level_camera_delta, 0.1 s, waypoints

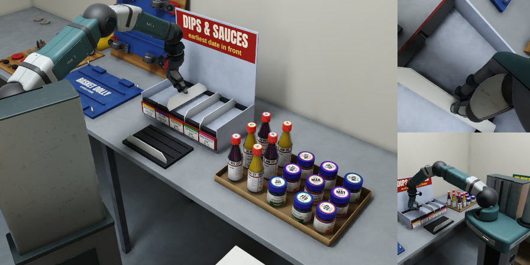R -81 846 1458, 47 81 -35, -49 57 66, 0, tips 14 38 124, 24 50 125, 7 53 125. Base. Camera 963, -2 58 81, 100 3 0

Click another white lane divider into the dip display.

R502500500500500500500t500499500i500500500m500500500 B500500500
